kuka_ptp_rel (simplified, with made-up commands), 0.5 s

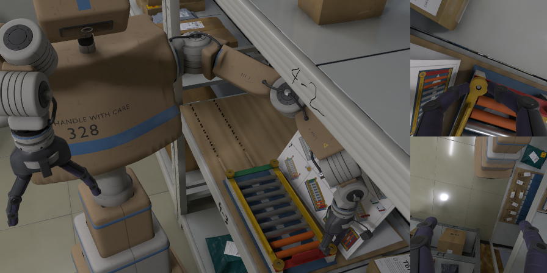R joints 149 10 -121 84 -85 58 60, 368 -179 453, 0 0 -100, 0 100 0, 126, tips 0 -74 146, 0 74 147. L joints 90 29 -136 43 -54 32 -141, 490 445 67, 0 0 -100, 24 -97 0, 24, tips 0 21 146, 0 -20 146. Torso joints 553. Base. Camera 958 -198 1046, -68 37 -64, 48 88 0

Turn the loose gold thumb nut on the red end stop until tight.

R: PTP_REL {A1 -0.02, A2 -0.11, A3 -0.14, A4 -0.19, A5 -0.01, A6 0.08, A7 -0.16}
L: PTP_REL {A1 -6.48, A2 -2.85, A3 17.26, A4 -15.50, A5 -13.75, A6 -7.67, A7 38.18}
L: GRIP(29.7)
L: SET_thumb({thumb_x 0.0, thumb_y 5.5, thumb_z 1.0})
L: SET_index({index_x 0.0, index_y -6.5, index_z 1.1})
